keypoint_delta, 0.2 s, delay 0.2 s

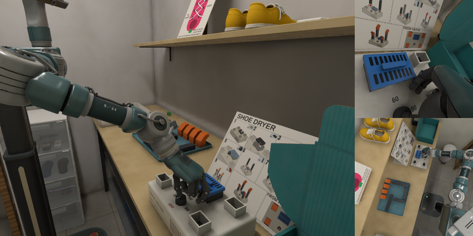R 28 389 518, -4 100 3, 93 5 -35, 42, tips 14 20 125, 24 77 126, 6 77 125, -10 40 66, -22 39 60. Base. Camera 497, 0 30 96, 100 1 0

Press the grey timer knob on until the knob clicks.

R489460537500502502518498502t503494501i500502500m500501500r500500500l500500500 B500500501
